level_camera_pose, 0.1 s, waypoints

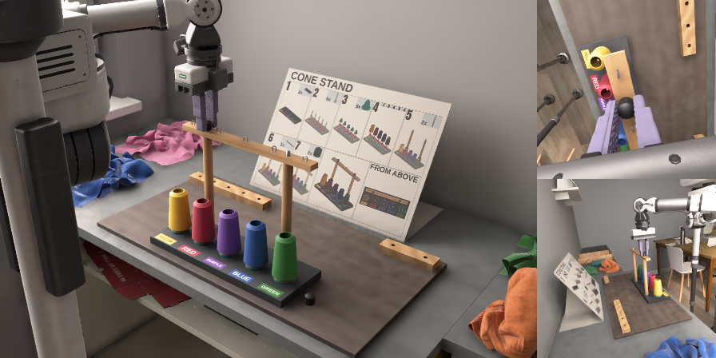R -116 420 1138, 1 100 1, 63 -2 77, 18. Base. Camera 687, 0 43 90, 100 -1 0
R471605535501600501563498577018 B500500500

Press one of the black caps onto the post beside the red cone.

R471609535500600500564500577000 B499500500
